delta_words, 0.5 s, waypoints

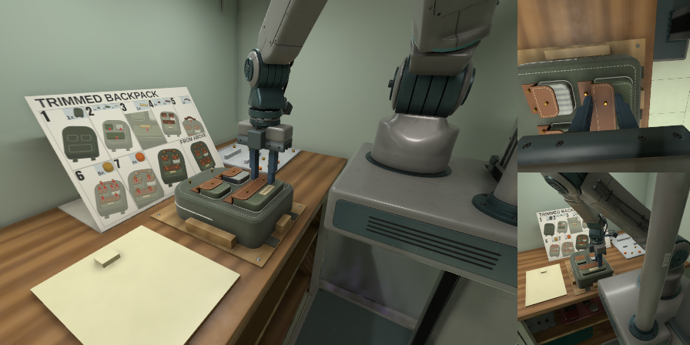R 15 223 489, 0 100 0, 87 0 -49, 32. Base. Camera 324, 1 40 92, 100 -3 0

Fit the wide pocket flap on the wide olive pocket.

R up 3 tipaway 0 open 15
